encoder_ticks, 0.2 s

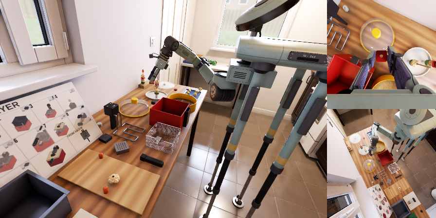R joints 63 97 -56 123 99 -94 -141, 662 26 219, 40 18 -90, 41 -91 0, 31. Torso joints 617. Base. Camera 248 925 546, 29 -83 -48, -93 -37 7
2770,3155,1414,3447,3176,979,440,31,617,0,0,2048

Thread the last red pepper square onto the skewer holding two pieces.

2848,3123,1423,3442,3168,957,391,29,618,0,0,2048
